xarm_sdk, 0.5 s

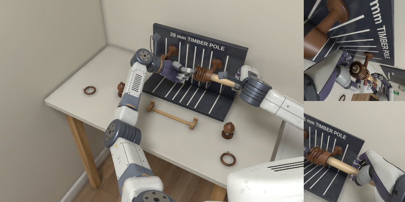R 678 138 186, 38 28 -88, 92 -9 37, 22, tips 14 28 124, 20 65 125, 4 65 125, -12 64 122, -28 63 109. L 699 295 176, -4 -100 1, -71 3 70, 39, tips 15 -10 115, 15 -84 116, 6 -45 64, -10 -42 57, -22 -42 51. Base. Camera -138 130 866, 65 28 -71, 38 -93 -2
right.set_servo_cartesian([678.2, 138.2, 185.5, 157.0, -17.2, 91.7])
right.set_gripper_position(194)
right.move_thumb(14.3, 27.9, 124.3)
right.move_index(20.1, 64.8, 125.0)
right.move_middle(4.1, 64.7, 124.9)
right.move_ring(-12.0, 63.6, 121.7)
right.move_little(-27.6, 63.4, 109.1)
left.set_servo_cartesian([698.8, 295.2, 175.5, 89.4, -45.2, -1.9])
left.set_gripper_position(349)
left.move_thumb(15.3, -10.0, 115.2)
left.move_index(14.9, -84.0, 116.0)
left.move_middle(6.3, -44.8, 63.8)
left.move_ring(-9.7, -42.3, 56.9)
left.move_little(-21.7, -41.9, 51.4)
base.move(0.0, 0.0, 0.0)

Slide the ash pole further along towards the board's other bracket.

right.set_servo_cartesian([678.3, 138.1, 185.8, 157.0, -17.2, 91.5])
right.set_gripper_position(58)
right.move_thumb(15.5, 56.1, 114.2)
right.move_index(19.9, 51.6, 120.7)
right.move_middle(4.6, 56.6, 121.7)
right.move_ring(-12.0, 59.2, 119.6)
right.move_little(-26.9, 61.1, 108.4)
left.set_servo_cartesian([641.9, 333.2, 173.6, 91.5, -44.9, -2.8])
left.set_gripper_position(378)
left.move_thumb(15.1, -7.5, 118.9)
left.move_index(14.7, -86.5, 120.1)
left.move_middle(6.3, -43.6, 73.7)
left.move_ring(-9.6, -39.5, 64.1)
left.move_little(-21.3, -38.4, 57.6)
